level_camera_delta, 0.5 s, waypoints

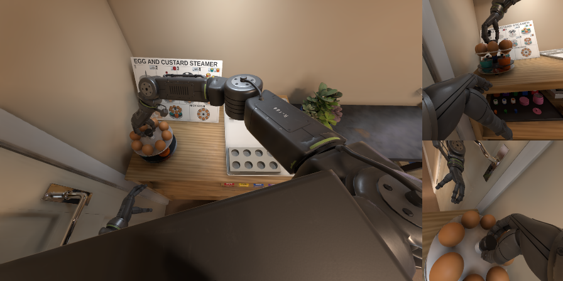R -262 492 325, 2 100 1, -86 3 -50, 27, tips 12 18 105, 20 58 106, 6 57 107, -9 34 55, -18 32 50. L -263 623 84, 48 77 41, 33 27 -90, 81, tips 13 10 103, 18 -89 104, 3 -90 105, -11 -90 102, -24 -88 86. Base. Head -15 60. Camera 631, 0 87 50, 100 0 0

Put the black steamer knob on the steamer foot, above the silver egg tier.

R502500498500616502483t502518495i499489497m499492496r500500497l501501497 L500500500 B500500500
